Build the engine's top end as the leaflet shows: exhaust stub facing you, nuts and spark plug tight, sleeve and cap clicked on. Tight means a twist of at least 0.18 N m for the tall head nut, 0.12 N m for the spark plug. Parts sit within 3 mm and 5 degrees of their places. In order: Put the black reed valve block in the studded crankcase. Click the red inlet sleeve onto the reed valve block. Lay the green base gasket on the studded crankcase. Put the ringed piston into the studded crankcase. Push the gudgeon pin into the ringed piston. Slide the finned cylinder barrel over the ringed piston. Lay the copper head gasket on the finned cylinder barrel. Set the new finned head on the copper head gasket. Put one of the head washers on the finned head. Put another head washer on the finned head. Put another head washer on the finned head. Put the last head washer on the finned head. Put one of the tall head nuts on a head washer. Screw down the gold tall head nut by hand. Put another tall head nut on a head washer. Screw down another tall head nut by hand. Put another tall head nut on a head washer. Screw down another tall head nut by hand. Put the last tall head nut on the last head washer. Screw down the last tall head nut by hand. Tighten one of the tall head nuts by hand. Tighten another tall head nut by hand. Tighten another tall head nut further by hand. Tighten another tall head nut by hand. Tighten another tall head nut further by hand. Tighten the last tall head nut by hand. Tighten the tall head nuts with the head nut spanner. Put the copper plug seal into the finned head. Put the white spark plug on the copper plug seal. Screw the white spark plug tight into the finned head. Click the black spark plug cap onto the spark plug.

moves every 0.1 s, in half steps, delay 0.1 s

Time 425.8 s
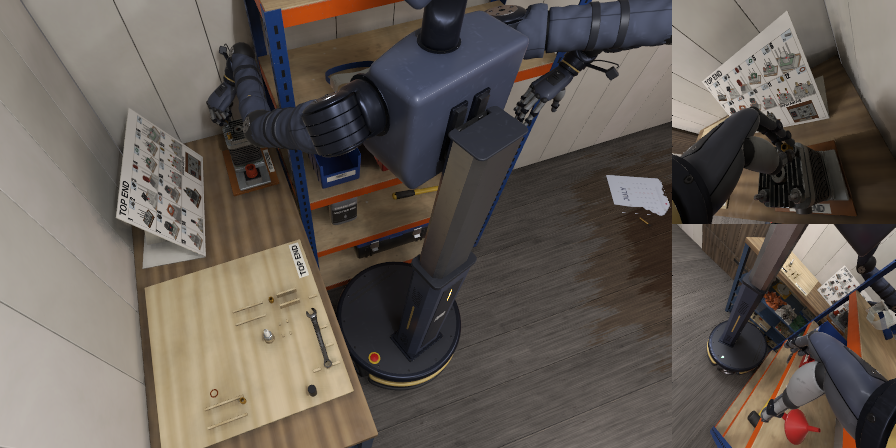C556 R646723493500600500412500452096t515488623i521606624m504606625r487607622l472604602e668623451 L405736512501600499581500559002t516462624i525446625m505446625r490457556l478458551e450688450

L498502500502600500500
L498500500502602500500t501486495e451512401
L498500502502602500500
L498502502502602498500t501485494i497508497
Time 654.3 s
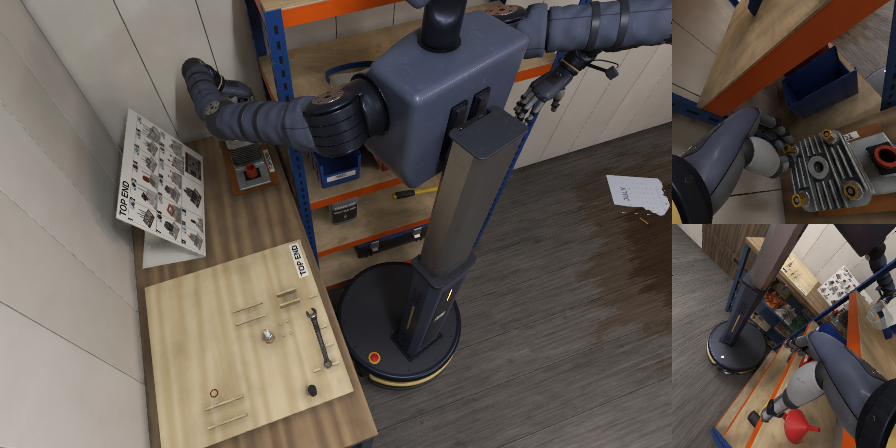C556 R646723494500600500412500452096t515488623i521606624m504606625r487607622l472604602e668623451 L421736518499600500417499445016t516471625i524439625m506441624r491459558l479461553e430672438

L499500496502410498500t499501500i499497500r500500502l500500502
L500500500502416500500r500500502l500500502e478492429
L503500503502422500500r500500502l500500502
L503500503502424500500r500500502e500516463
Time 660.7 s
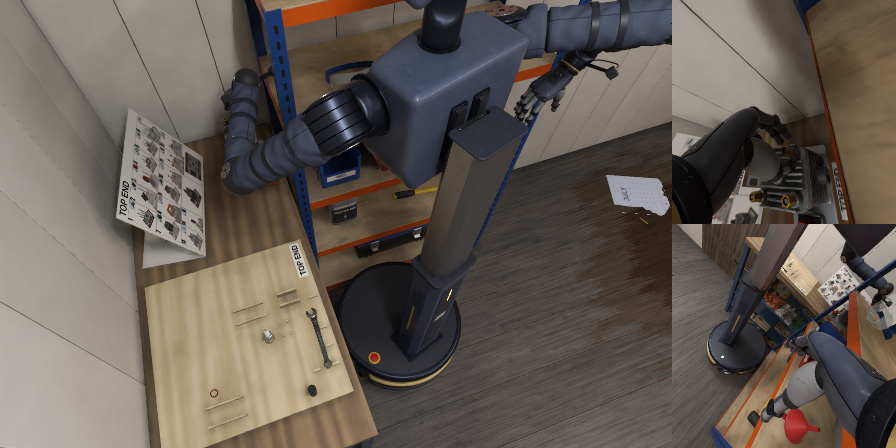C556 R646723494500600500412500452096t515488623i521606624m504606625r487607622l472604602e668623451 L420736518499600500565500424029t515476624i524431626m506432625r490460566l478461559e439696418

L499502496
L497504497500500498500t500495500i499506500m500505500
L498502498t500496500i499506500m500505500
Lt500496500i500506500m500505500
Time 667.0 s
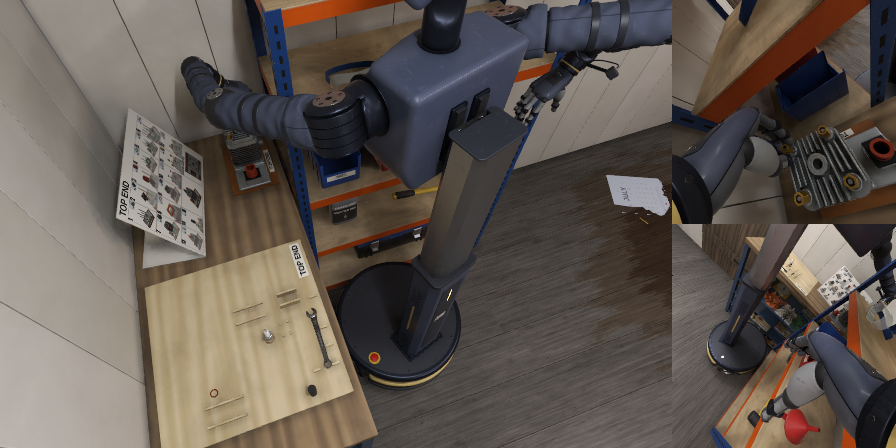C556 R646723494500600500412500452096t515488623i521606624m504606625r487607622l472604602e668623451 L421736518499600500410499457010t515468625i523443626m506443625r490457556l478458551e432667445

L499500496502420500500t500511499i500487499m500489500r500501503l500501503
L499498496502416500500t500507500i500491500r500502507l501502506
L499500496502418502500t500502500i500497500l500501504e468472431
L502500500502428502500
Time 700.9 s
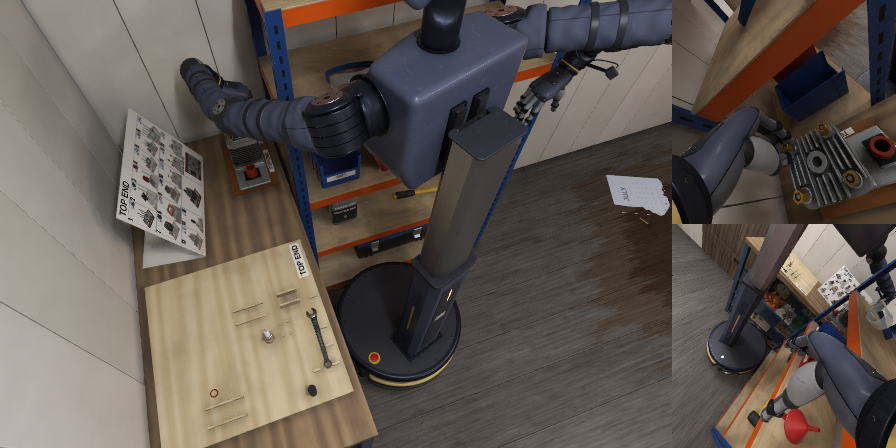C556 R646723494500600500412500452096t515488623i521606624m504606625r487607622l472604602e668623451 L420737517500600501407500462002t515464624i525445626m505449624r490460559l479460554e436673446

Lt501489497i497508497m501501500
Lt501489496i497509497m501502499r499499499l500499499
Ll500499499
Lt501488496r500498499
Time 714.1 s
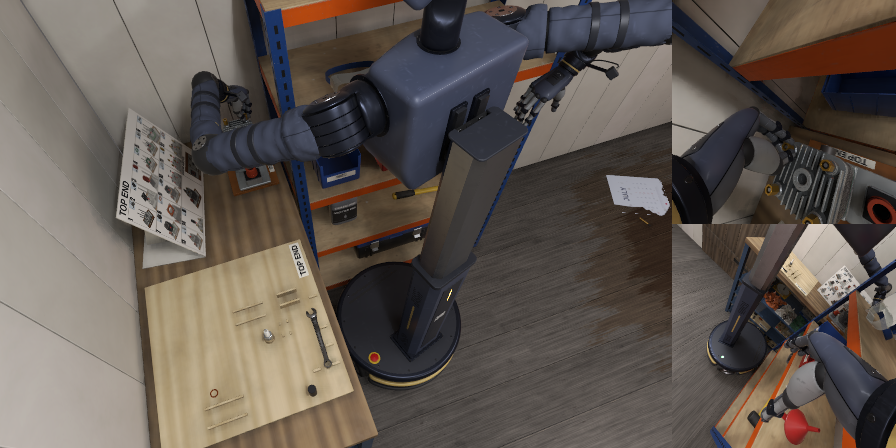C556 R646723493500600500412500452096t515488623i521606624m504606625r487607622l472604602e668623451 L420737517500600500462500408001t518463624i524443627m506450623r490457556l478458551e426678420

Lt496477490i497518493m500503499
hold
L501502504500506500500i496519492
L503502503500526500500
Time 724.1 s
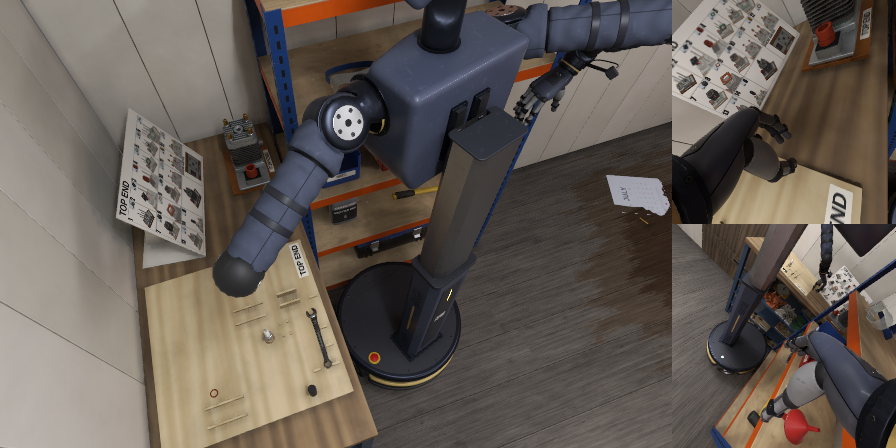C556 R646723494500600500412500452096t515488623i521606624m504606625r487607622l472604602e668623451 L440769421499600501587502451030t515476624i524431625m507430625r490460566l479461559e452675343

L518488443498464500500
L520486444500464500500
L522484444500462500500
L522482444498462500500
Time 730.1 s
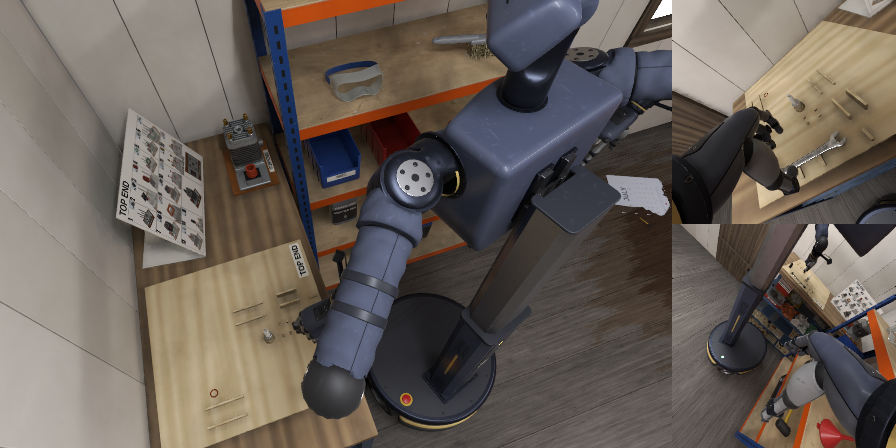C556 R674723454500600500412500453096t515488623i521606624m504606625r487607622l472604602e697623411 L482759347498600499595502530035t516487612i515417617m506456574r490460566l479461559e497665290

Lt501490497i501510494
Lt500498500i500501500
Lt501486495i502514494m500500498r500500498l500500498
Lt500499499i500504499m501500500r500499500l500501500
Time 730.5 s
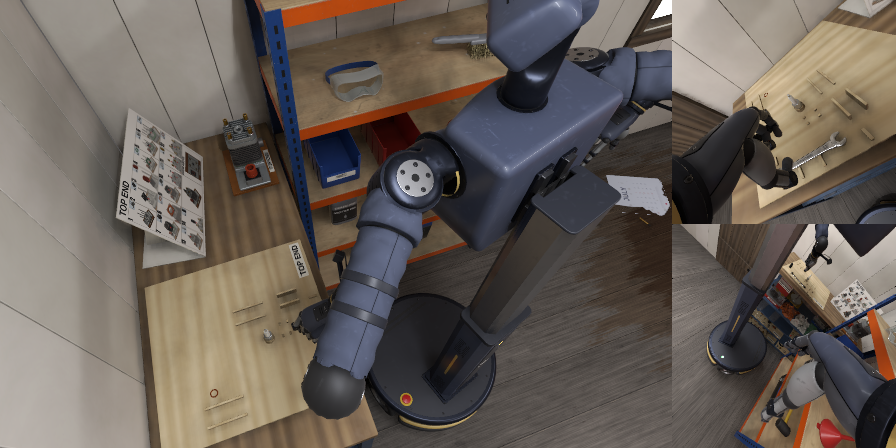C556 R674723454500600500412500453096t515488623i521606624m504606625r487607622l472604602e697623411 L482759347498600499595502530022t516478607i516427608m506456574r490460566l479461559e497665290

Lm500500501r500500501l500500501
L500502500t500501500i500502500m500500501r500500501l500500501
L500518502t500501501i499498501
L500534502500498500500
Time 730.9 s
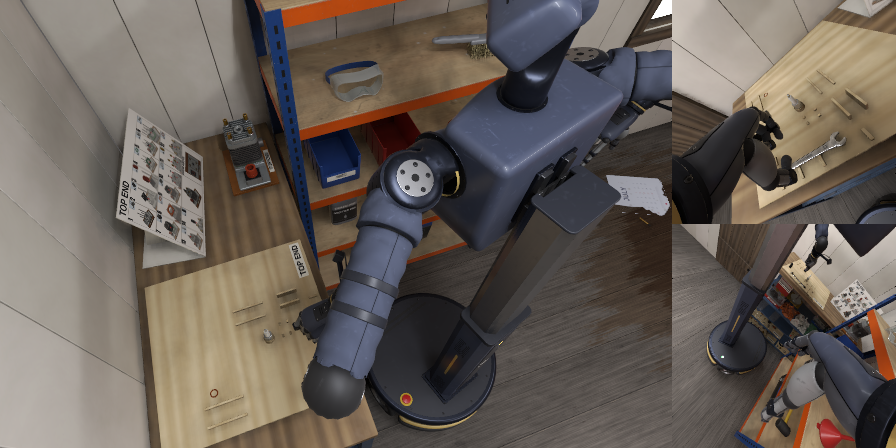C556 R674723454500600500412500453096t515488623i521606624m504606625r487607622l472604602e697623411 L482759347498600499595502530014t517474606i517433606m506457574r490460566l479461559e497665290

L500544502i499497501
L501546504500498500500
L501546504e513536511
L500546502
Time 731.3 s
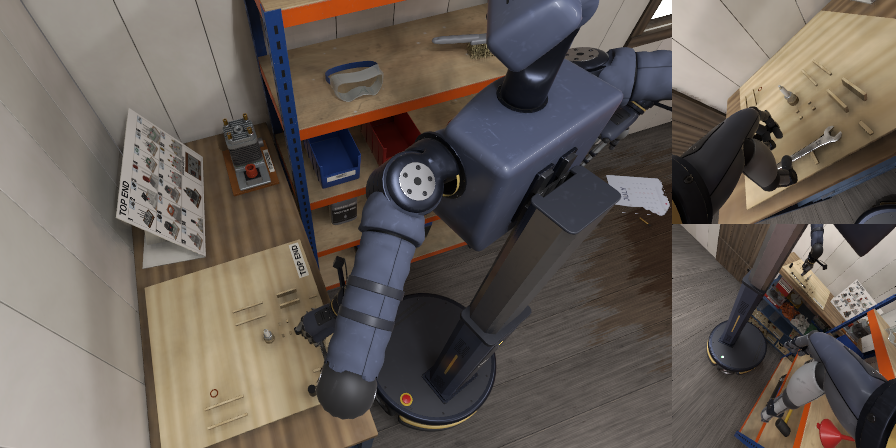C556 R674723454500600500412500453096t515488623i521606624m504606625r487607622l472604602e696623411 L482769347498600499595502531017t517476607i517430608m506457574r490460566l479461559e501672291

L500548500
L500546500
L500538500
L500530500
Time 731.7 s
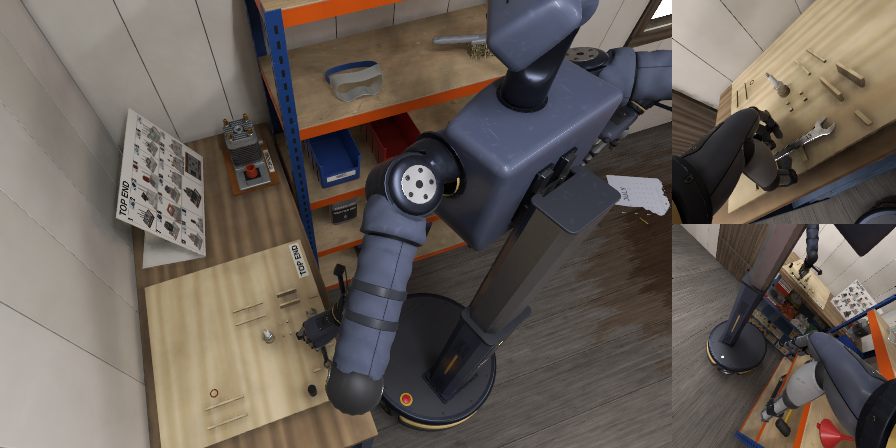C556 R674723454500600500412500453096t515488623i521606624m504606625r487607622l472604602e697623411 L482779347498600499595502531017t517476607i517430608m506457574r490460566l479461559e505680294

L500518500
hold
hold
hold
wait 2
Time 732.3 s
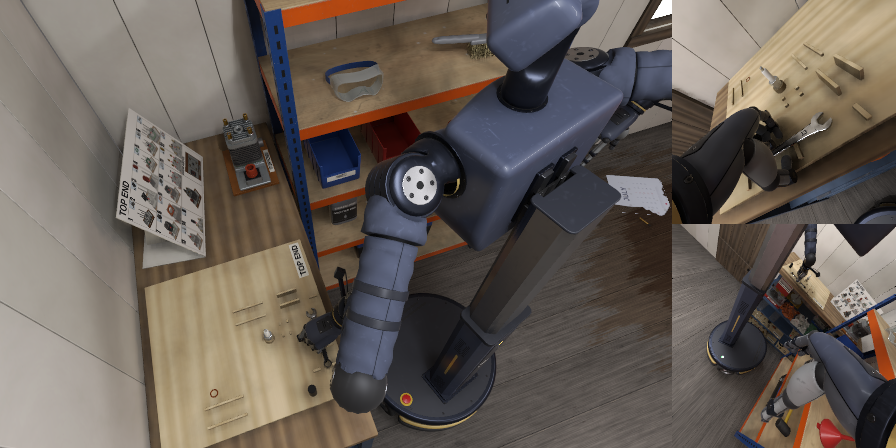C556 R674723454500600500412500453096t515488623i521606624m504606625r487607622l472604602e697623411 L482782347498600499595502531017t517475606i517430607m506457574r490460566l479461559e506682295

L500502500
Lt501501500
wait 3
L500502500t501496500i501505500
hold
hold
L498504500t500497501i500504501
Li500504501
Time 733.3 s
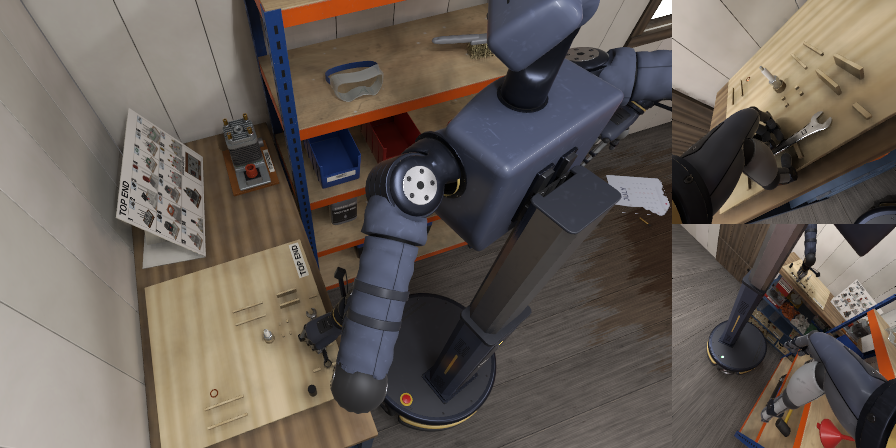C556 R674723454500600500412500453096t515488623i521606624m504606625r487607622l472604602e697623411 L483782347498600499595502531012t518473606i518435607m506457574r490460566l479461559e506682295

L498502499i500504501
Lt500497500i500505500
Lt500496500i500505500
Lt500496500i501505500
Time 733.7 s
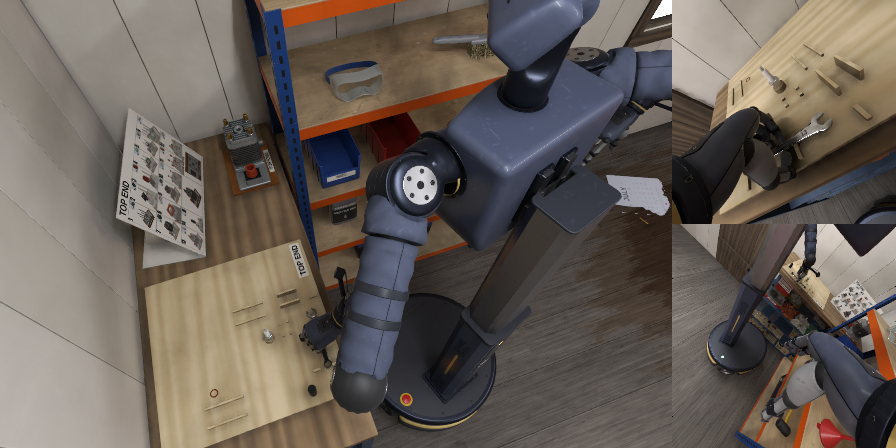C556 R674723454500600500412500453096t515488623i521606624m504606625r487607622l472604602e697623411 L482782347498600499595502531007t517470606i518440608m506457574r490460566l479461559e506682295

L502502500t500496500i500499500
Lt500501500i500501500
Lt501498498i501504498m500500499r500500499l500500499
Lt501495497i502509496m500500497r500500497l501500497
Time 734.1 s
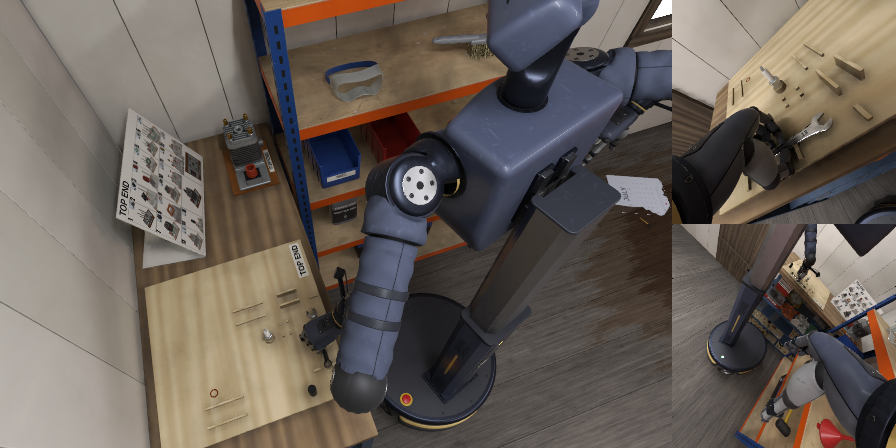C556 R674723454500600500412500453096t515488623i521606624m504606625r487607622l472604602e697623411 L482782347498600499595502531002t517466606i518441608m506457574r490460566l479461559e506682295

Lt501491495i502511494
Lt500494498i500507497m500500497r500500497l501499497
Lt500498500i500504499m500500497r500500497
Lt500499500i500503499m500500497r500500497l500499498
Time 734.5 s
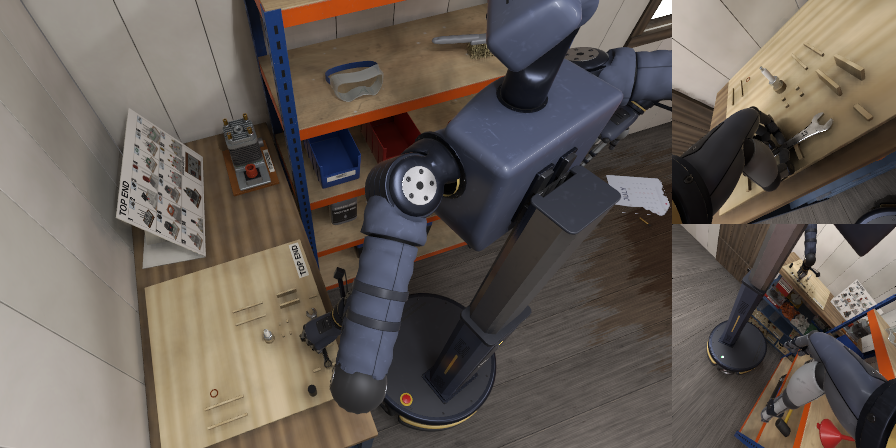C556 R674723454500600500412500453096t515488623i521606624m504606625r487607622l472604602e697623411 L482782347498600499595502531001t518466605i518443607m506456571r490460563l479460556e506682295

L500498500r500499498
L502496500
L502492500
L502486500t500497498i501507497l500500501
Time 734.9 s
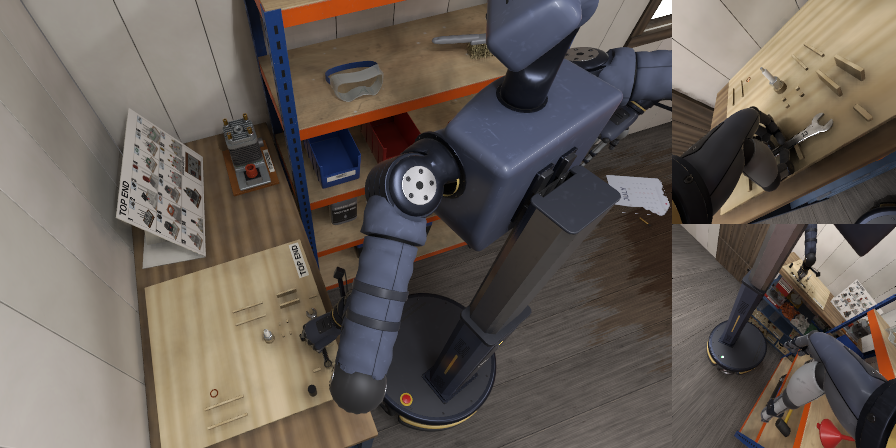C556 R674723454500600500412500453096t515488623i521606624m504606625r487607622l472604602e697623411 L482782347498600499595502531001t518466606i518442608m506456568r490459560l479459554e506682295

L502478500t500496498
L500470500t500495498i501508497l500501500
L500464502t500494497m500499499r500499499l500500499
L500456500t500495498i501506497
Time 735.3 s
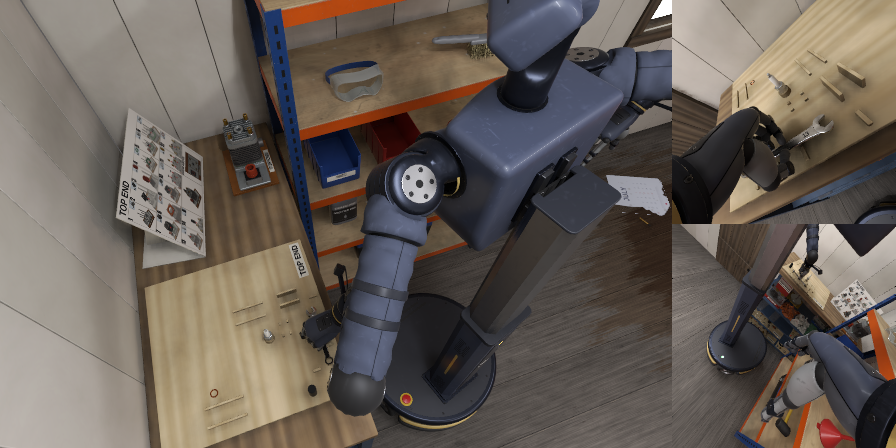C556 R674723454500600500412500453096t515488623i521606624m504606625r487607622l472604602e697623411 L482776347498600499595502531001t518466606i518443608m506457568r490459560l478460555e505679293

L498450500t500494497i501507496e477464489
L500448500
L500458500
L500480500t500495498i501505497
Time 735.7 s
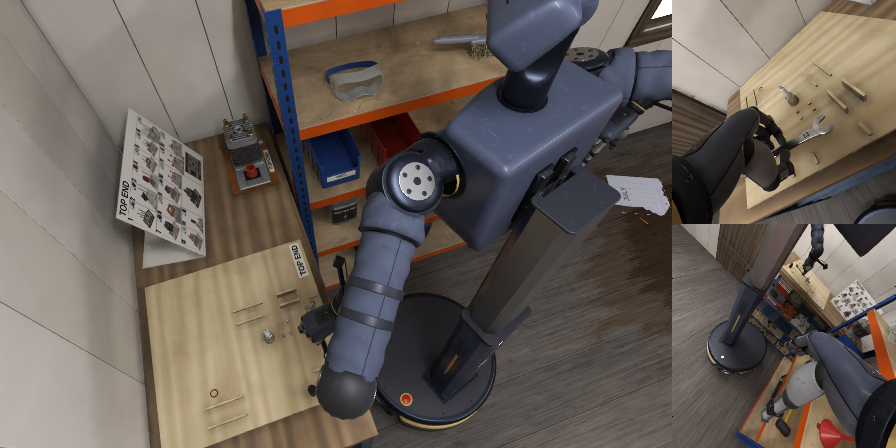C556 R674723454500600500412500453096t515488623i521606624m504606625r487607622l472604602e697623411 L482766347498600499595502531002t517466607i518443608m506456567r490458560l478459554e501672291

Lm500501501r500501501l501500501
hold
hold
hold
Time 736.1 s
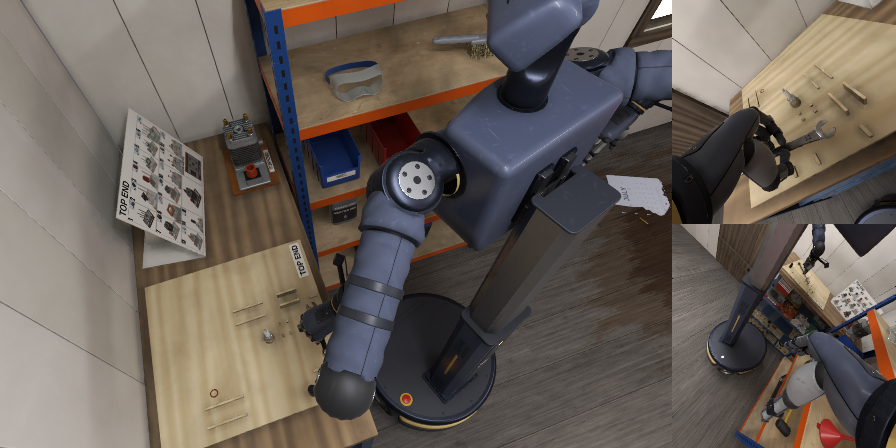C556 R674723454500600500412500453096t515488623i521606624m504606625r487607622l472604602e697623411 L482764347498600499595502531001t517466607i519444608m506457568r490459560l479459555e501670290

Lt501493497i501506498
hold
Lt501492496i501506497m500499499r499499499l500500499
Lt502490495i502507496
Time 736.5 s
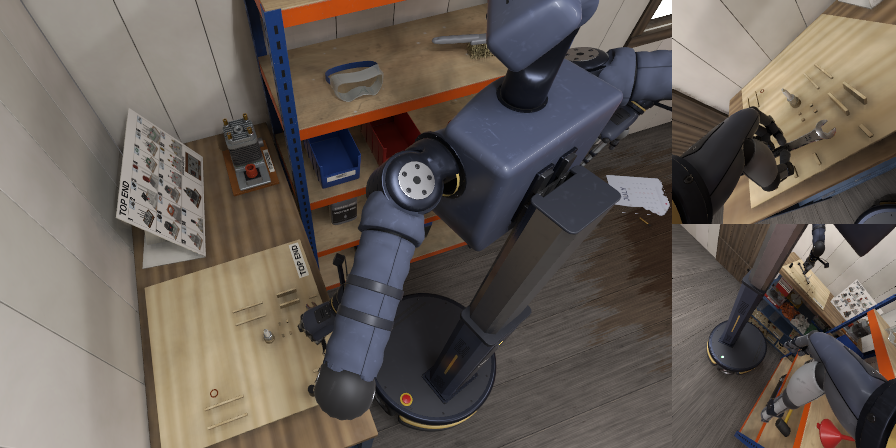C556 R674723454500600500412500453096t515488623i521606624m504606625r487607622l472604602e697623411 L482765347498600499595502531001t517467608i519445608m506457568r490459561l479459555e501670290

hold
Lt502489494i501508496m500500499r500499498l500500499
hold
Lt502488492i501508496m500500498l500499498
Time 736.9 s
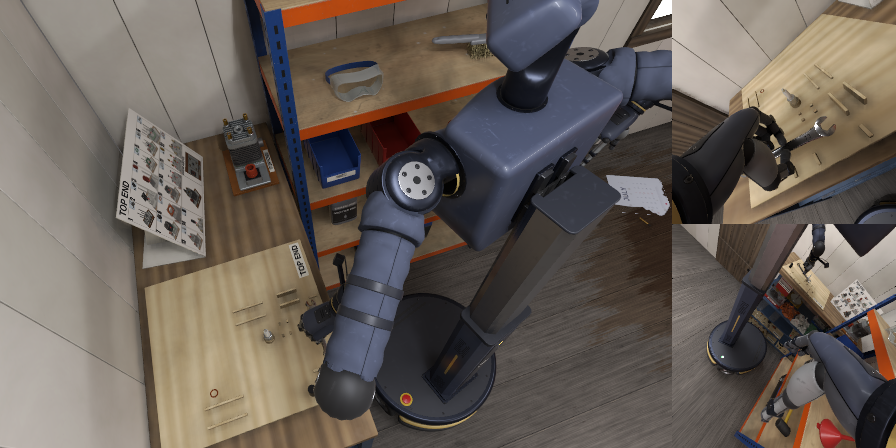C556 R674723454500600500412500453096t515488623i521606624m504606625r487607622l472604602e697623411 L482765347498600499595502531001t517466608i519446607m506456566r490458559l478459554e501670290

L504504501t502487491i502508496r500500499
L515516501
L521526501t502486491i501509496m500499498r500499498l500500499
L519532502
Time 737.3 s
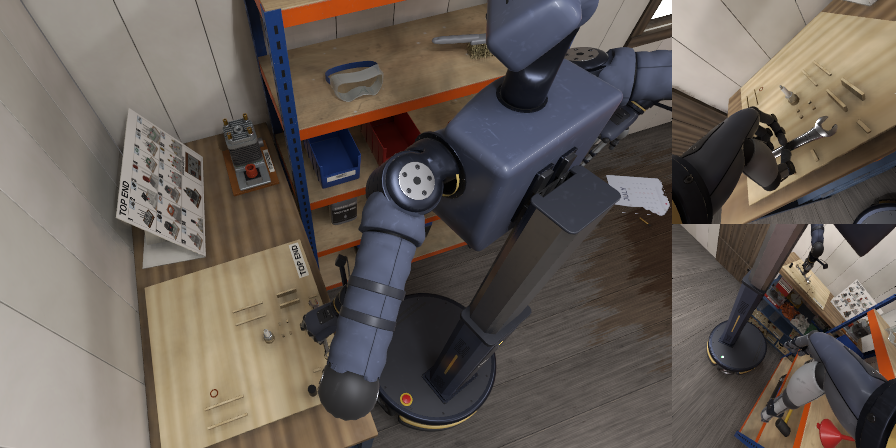C556 R674723454500600500412500453096t515488623i521606624m504606625r487607622l472604602e697623411 L484767347498600499595502531001t518466608i521446607m506456565r490458557l478458552e502672291

L513534501
L506530501e506520509
L500526500
L498522500
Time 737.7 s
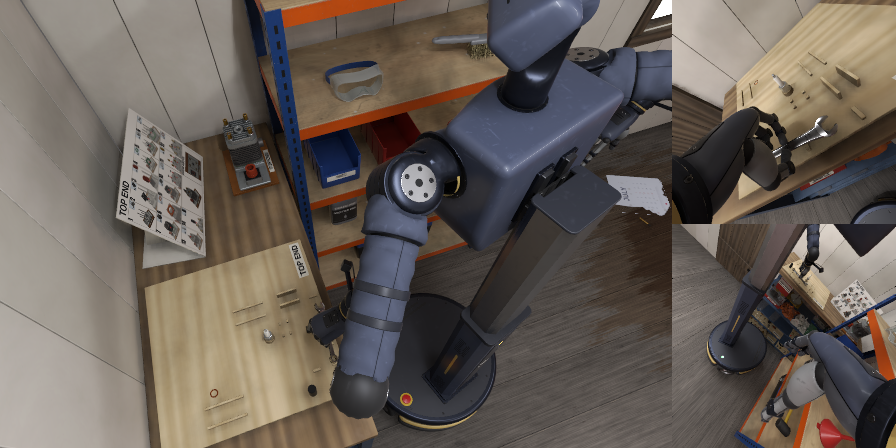C556 R674723454500600500412500453096t515488623i521606624m504606625r487607622l472604602e697623411 L487773348498600499595502531001t519467608i521446607m506455563r490457556l478459551e506677292

L500520500
L500516500
L502514500
L501512498
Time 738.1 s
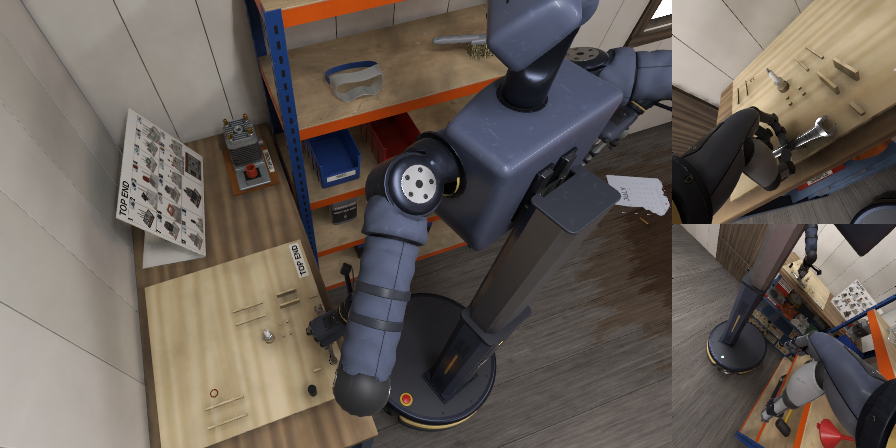C556 R674723454500600500412500453096t515488623i521606624m504606625r487607622l472604602e697623411 L486778348498600499595502531001t519467608i521446607m506455563r490457556l478459551e507680293

L500508500
L498506500
L498506500t502485490i499508497
hold
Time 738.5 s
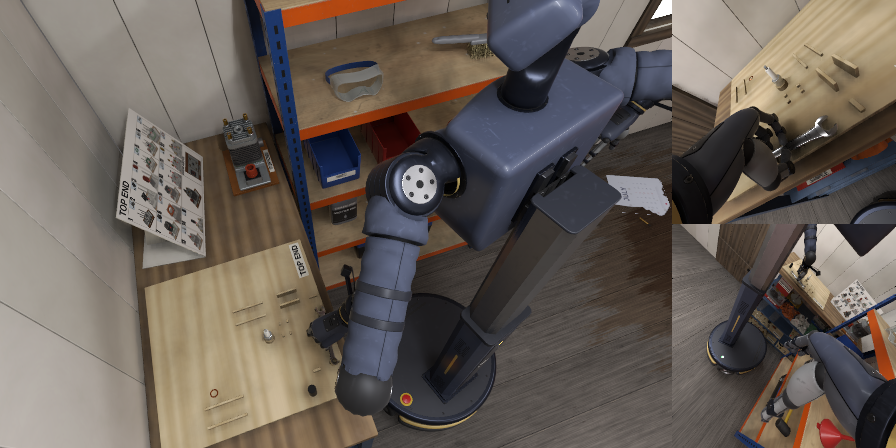C556 R674723454500600500412500453096t515488623i521606624m504606625r487607622l472604602e697623411 L487780348498600499595502531001t518466608i521446607m506455563r490457556l478459551e508681294

hold
hold
hold
hold
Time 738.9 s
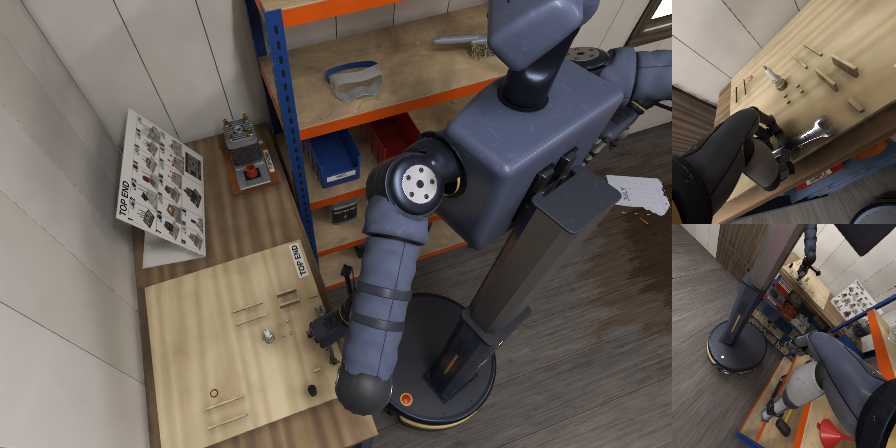C556 R674723454500600500412500453096t515488623i521606624m504606625r487607622l472604602e697623411 L486780348498600500595502531001t518466607i520445607m506455563r490457556l478459551e508681294

hold
Lt501492496i500504499
Lt500501500i500501500
L500502498t500502500i500499500
Lt500503500i500497500
L502494500t500504500i500496500
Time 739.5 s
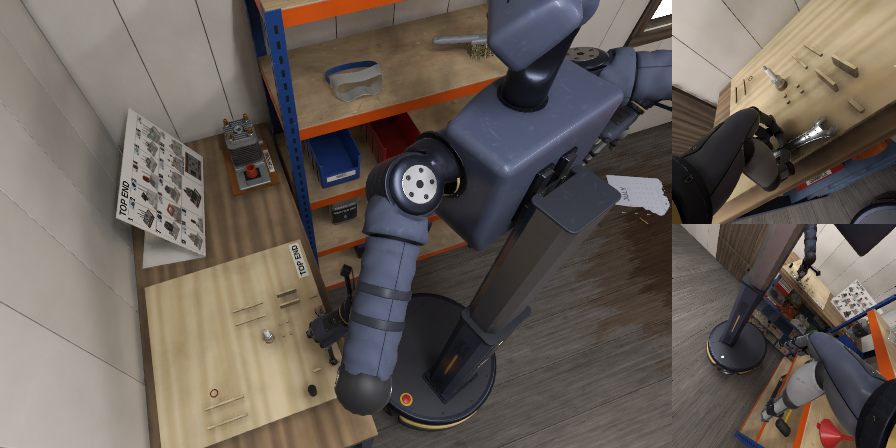C556 R674723454500600500412500453096t515488623i521606624m504606625r487607622l472604602e697623411 L486780348498600499595502531003t518467607i519444608m506455563r490457556l478459551e508681294

L502484500499498502500t500507500i499491500m500501503r500501502l500500501
L502470500497498507500i499490500m500501506r500500504l501501504
L502460501497500507500t499502499i498493500m500502507r500501504l500501503e496484491
L500458500497500507500t500500499m500501507r500501503l501502505e492482492
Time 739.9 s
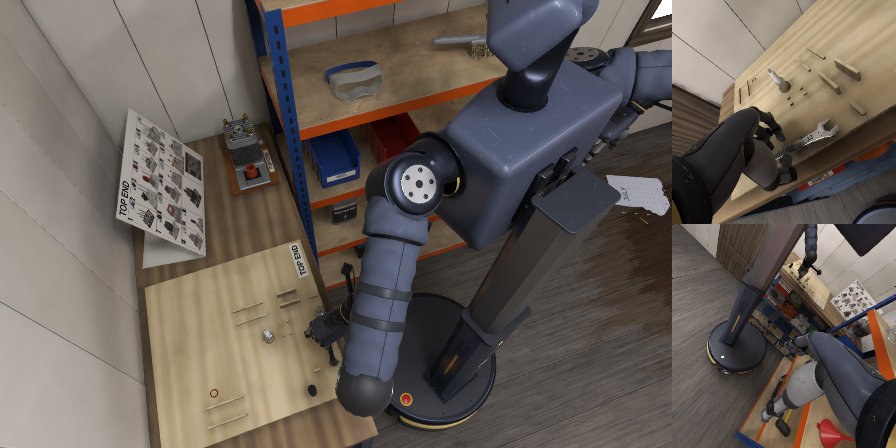C556 R674723454500600500412500453096t515488623i521606624m504606625r487607622l472604602e697623411 L487776348496600498595504532014t518474607i519435608m506456566r490458558l478459553e509680293

L498464500497500507500r500503504l500500503
L500480500499500504500m500500503r500502504l500500503
Ll500500502
Lr500500502l501501502
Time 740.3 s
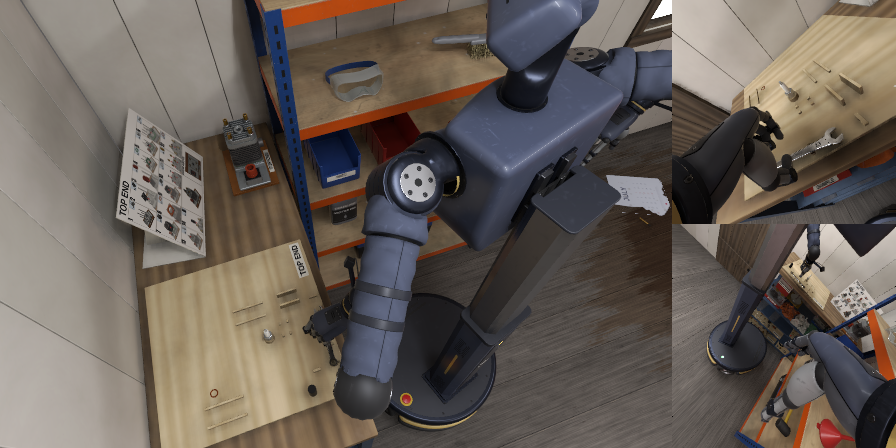C556 R674723454500600500412500453096t515488623i521606624m504606625r487607622l472604602e697623411 L487769348492600497594509532015t517474606i517433608m506457573r490460563l478460557e508677292

L500500500r500500502
hold
hold
hold
L498500500
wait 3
Lt500500501i500499502m500500501
Lt500506509i500491511m499499512
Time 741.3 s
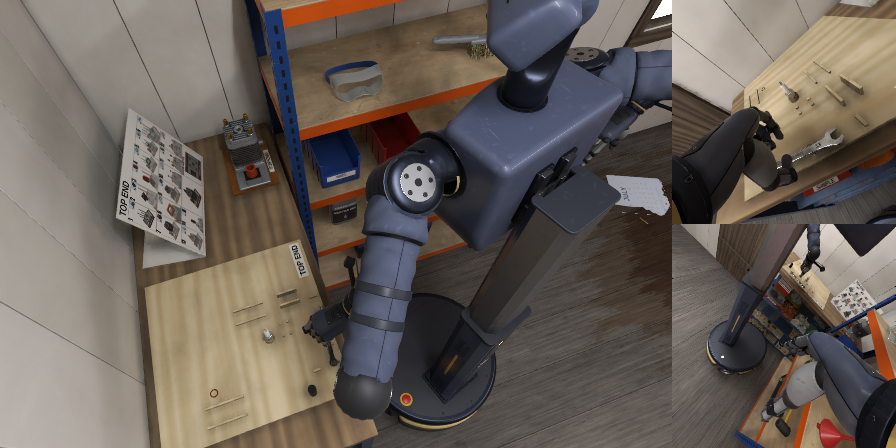C556 R674723454500600500412500453096t515488623i521606624m504606625r487607622l472604602e697623411 L486769348492600497594509532015t517474606i517432608m506457574r490460566l479461559e508677292

Lt500519517i501477517m498489533
Lt499531515i502471513m499460546
Lt500530506i505474503m501441535
Lt498518500i506486499m502451515
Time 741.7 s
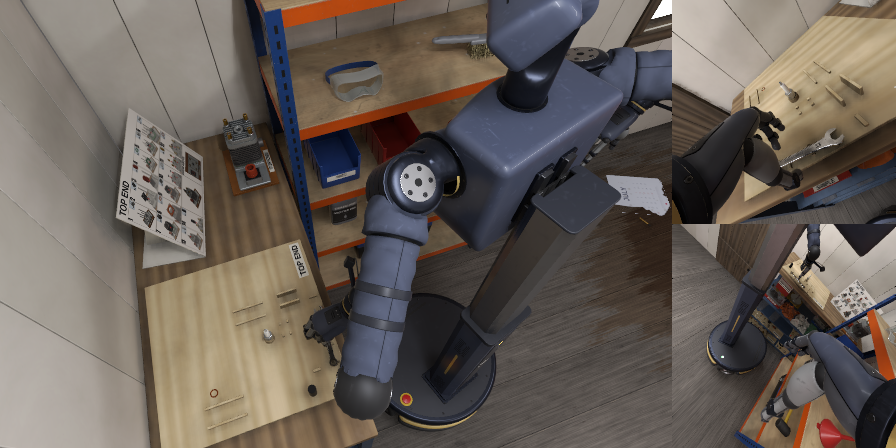C556 R674723454500600500412500453096t515488623i521606624m504606625r487607622l472604602e697623411 L486769348492600497594509532067t517500624i518404626m504432619r490460566l479461559e508677292

Lt498508499m501474502
hold
hold
L500500502500502502500t500492501i500512501m500510500
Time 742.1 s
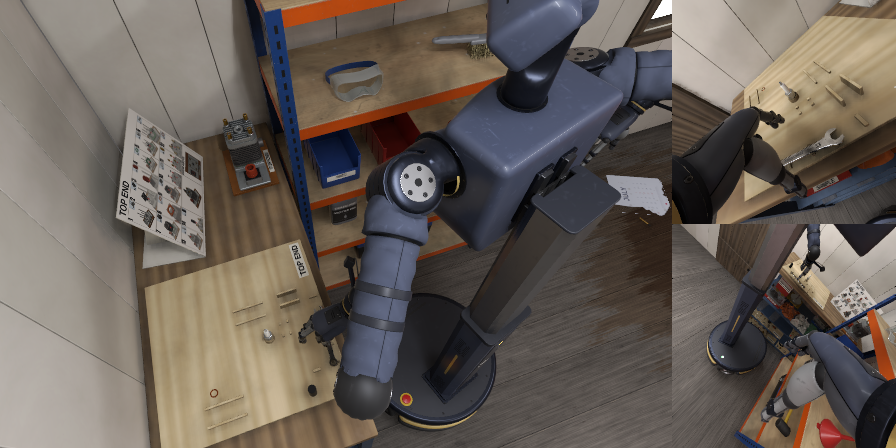C556 R674723454500600500412500453096t515488623i521606624m504606625r487607622l472604602e697623411 L486769348492600497594509532096t515512623i524394624m506394626r490460566l479461559e508677292

L501500504500506502500t500486501i500515501m500512500
L501500506498506500500t500485501i500513500m500511500
L499500506498506500500t500488500i500511500m500512500
L499510504t500487500i500512500m500512500
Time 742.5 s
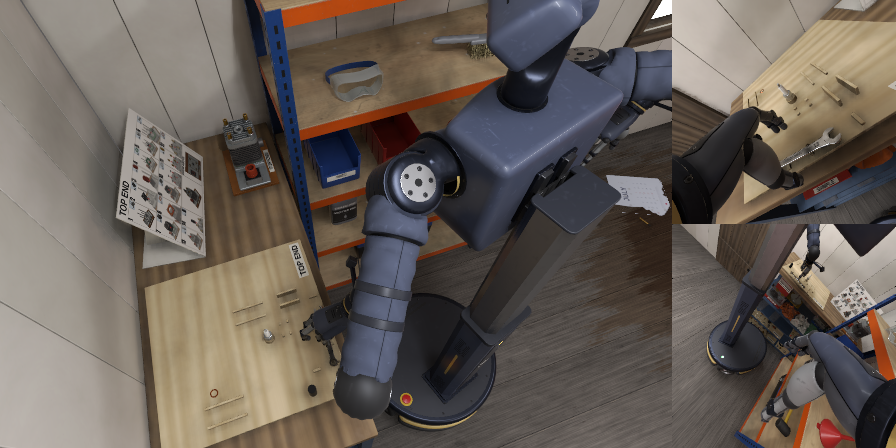C556 R674723454500600500412500453096t515488623i521606624m504606625r487607622l472604602e697623411 L486769349491600497595510528073t515497624i524410625m506407626r490460566l479461559e508678292

L500520500t500487500i500512500m500512500
L502522500t500488500i500512500m500512500
L500522500t500490500i500510500m500512500
L500520500t500492500i500505500m500506500
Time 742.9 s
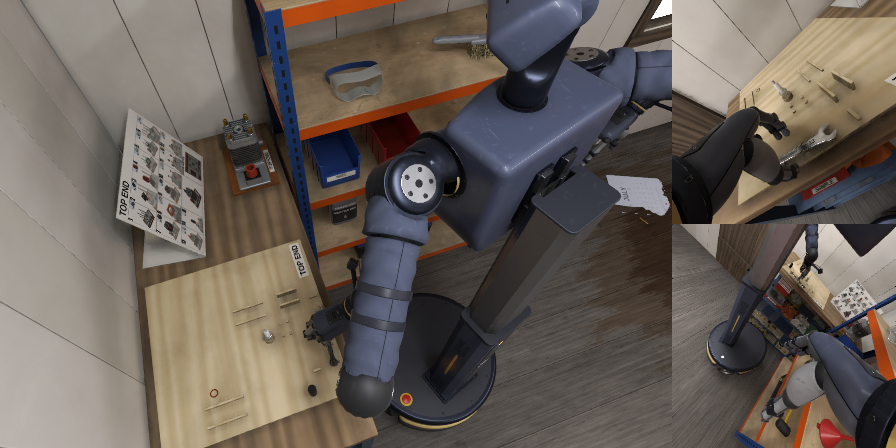C556 R674723454500600500412500453096t515488623i521606624m504606625r487607622l472604602e697623411 L487773349491599497596510527042t515482624i524426625m506423626r490460566l479461559e509680293

L500518500t500498500i500503500m500505500
L500514500i500501500m500501500
L500510500t501491498i500506499m500506498r500499499l500500499
L500506500t500498500i500501500m500502500r500499500l500500501
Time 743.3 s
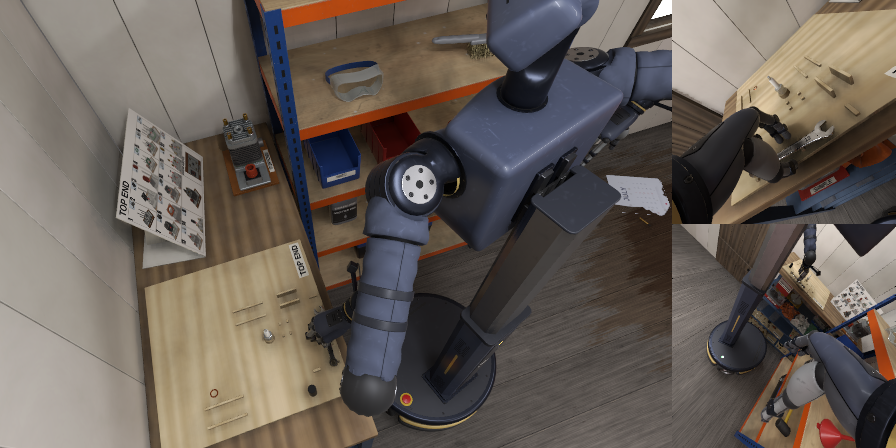C556 R674723454500600500412500453096t515488623i521606624m504606625r487607622l472604602e697623411 L486776349490599497596510527033t515478624i524430625m506429626r490460566l479461559e510682294

L500504500t500490498i499505499m500505499r500500499l500500499
Lt499503501i500498501m501499501r500500501l500500501
L500502500
Lt499505501
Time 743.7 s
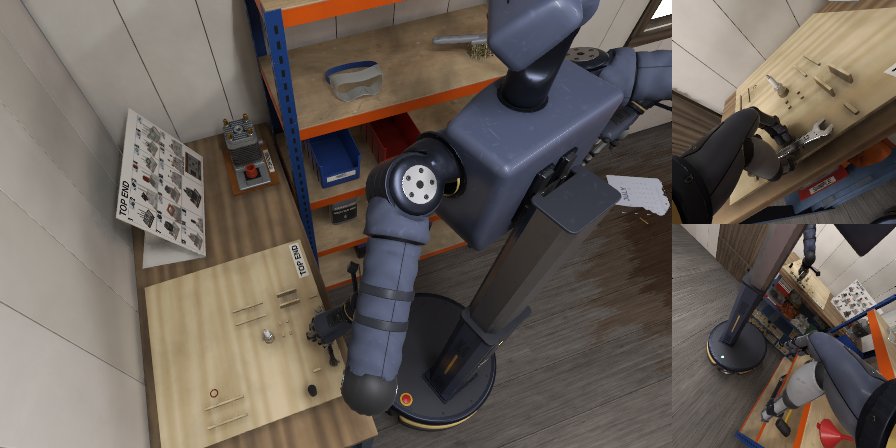C556 R674723454500600500412500453096t515488623i521606624m504606625r487607622l472604602e697623411 L487777349490599497596510527025t515473624i523433625m506433625r490460566l478461560e510683294

Lt500503500i500499500m500499500
hold
hold
hold
hold
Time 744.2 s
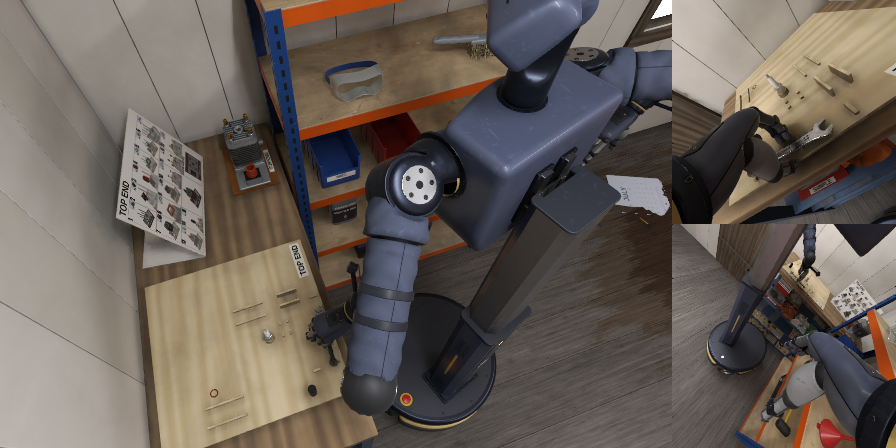C556 R674723454500600500412500453096t515488623i521606624m504606625r487607622l472604602e697623411 L486777349490599497596510527031t515477624i523431626m507431625r490460566l478461560e510683294

Lt500495500i500506500m500505500
hold
Lt500495500i500507500m500505500
Lt500501500i500507500m500505500
Lt500501500i500507500m500505500
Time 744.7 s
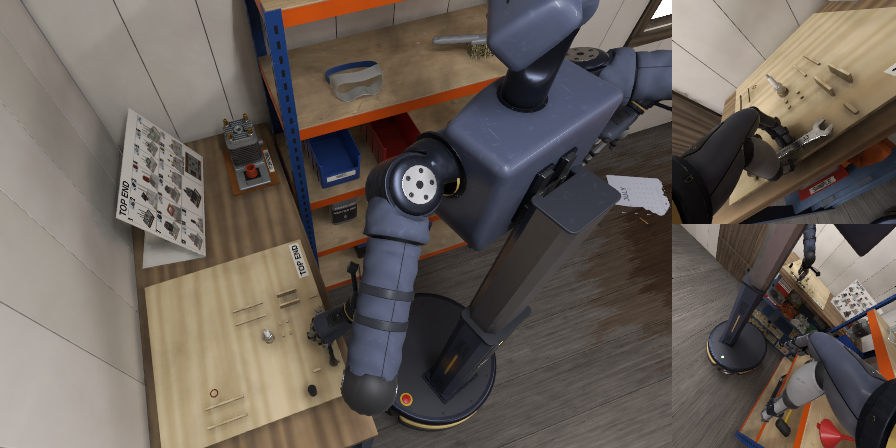C556 R674723454500600500412500453096t515488623i521606624m504606625r487607622l472604602e697623411 L487777349491600497596510527022t515473624i524437626m507436625r490460566l478461560e511683294

Li500507500m500506500
Li500507499m500506500
Li500506499m500506500
Lm500506500
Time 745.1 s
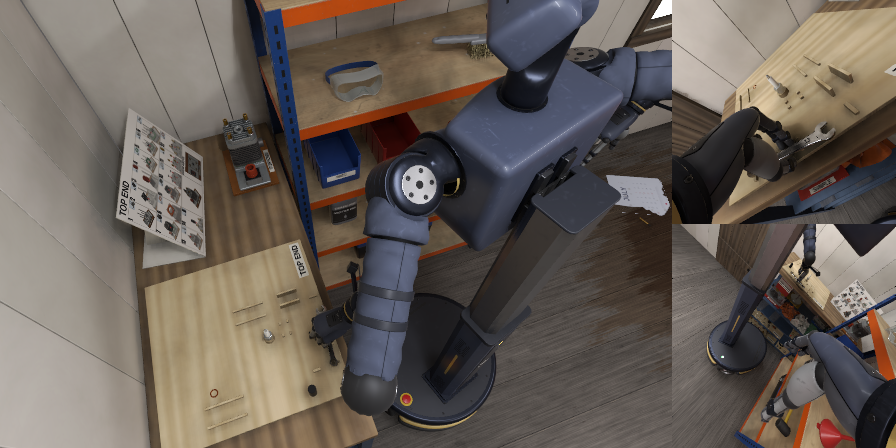C556 R674723454500600500412500453096t515488623i521606624m504606625r487607622l472604602e697623411 L486777349490599497596510527015t515474624i524446626m507443626r490460566l478461560e510683294

Lt500494499m500502499l500500499
Lt501484496i498506497m499505496r500500497l501500498
Lt502475492i497510495m499508494l501500497
Lt503473491i497511495m499510495r500500497
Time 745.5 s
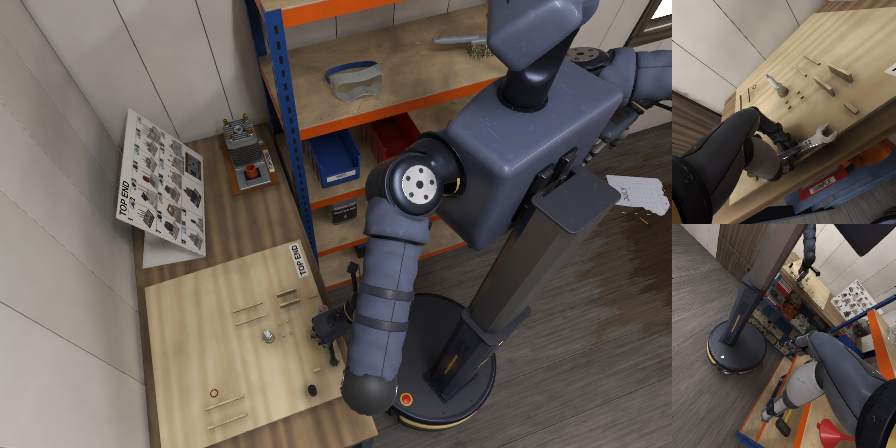C556 R674723454500600500412500453096t515488623i521606624m504606625r487607622l472604602e697623411 L486777349491600497596510527011t515474624i524448626m507447625r490460566l478461560e510683294

Lt503473491i497512495r500500497l501500497
L494500499m499505498r500500497
Lt502485494i497509497m499506498r500500497l500500498
Lt500508503i501497502m501496504r500500505l499500504
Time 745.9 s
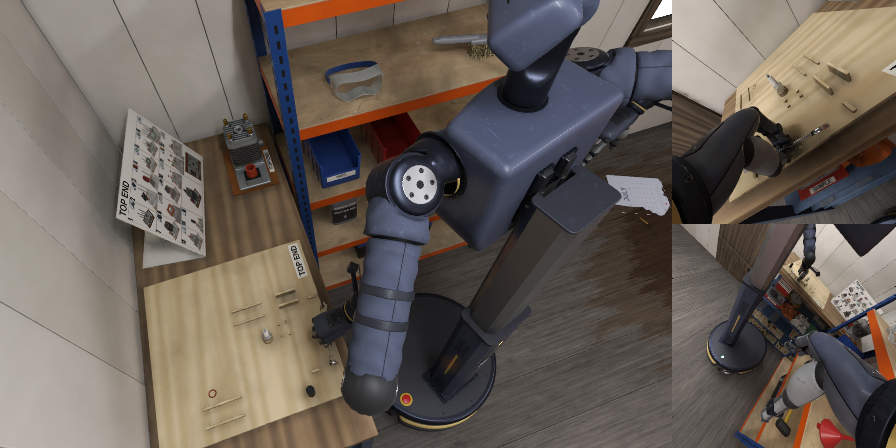C556 R674723454500600500412500453096t515488623i521606624m504606625r487607622l472604602e697623411 L486777349490599497596510527000t515459621i523453624m506453622r490460561l479461556e511683294

Lt501498501i500500499m501497502r500500504l500500504
L502500500t502487496i500505497m501502498r499499501l500499500
Lt503479491i498509495m499508494r500500497
Lm499508495r500500497
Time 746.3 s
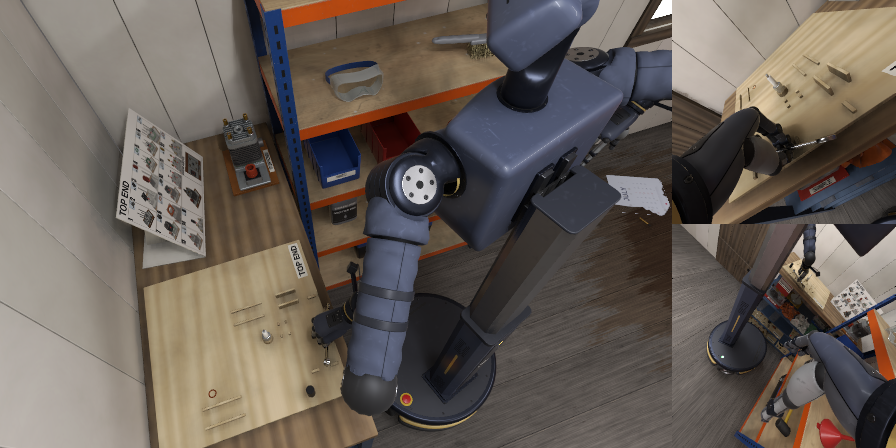C556 R674723454500600500412500453096t515488623i521606624m504606625r487607622l472604602e697623411 L486777349490599497596510527000t515460623i523452624m506451624r490460564l479461558e511683294

Lm499508496r500500497l501499498
Li497509496r500500497l501499498
Ll500499498
Lt503486494r500499497l500500498
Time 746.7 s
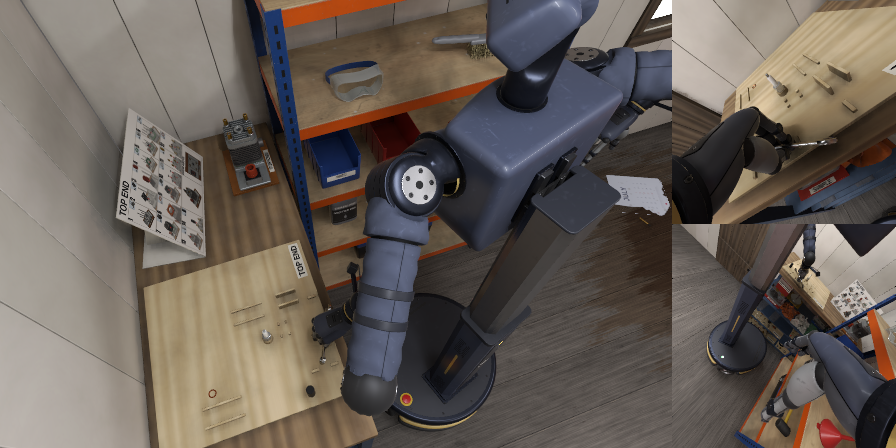C556 R674723454500600500412500453096t515488623i521606624m504606625r487607622l472604602e697623411 L486778349490599497596510527000t515454620i524453624m503454622r490460560l479459555e511683294

L500498500504500499500m502505497l500500498e491494498
L500496500508500498500i495508496l500499498e488486494
L500494500510500500500i495509496r499499498l500499498e490482492
L498492499512500499500m500506497
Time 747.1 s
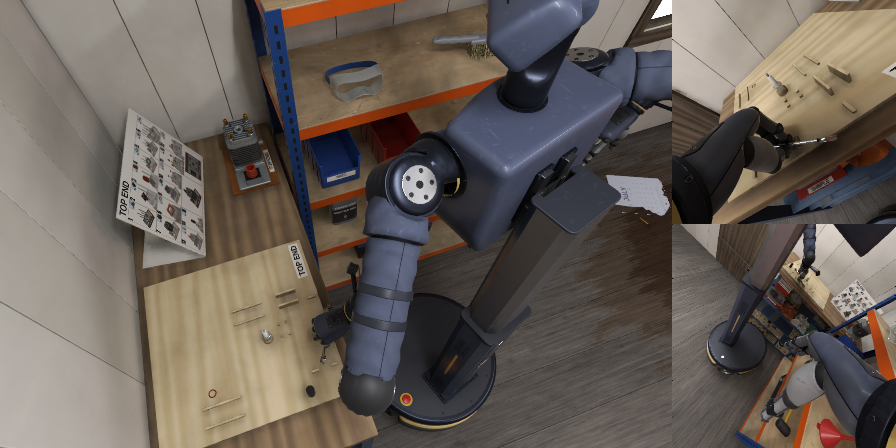C556 R674723454500600500412500453096t515488623i521606624m504606625r487607622l472604602e696623411 L487777349491600500596509528000t515453620i524452624m505454622r490459557l478459552e509682293

L500494498512500497500i497512495r500499499
L500494498512500499500t502493498i498509497m501503499r500498499
L500494500512500499500t502494498
L500492500512500499500t502493498
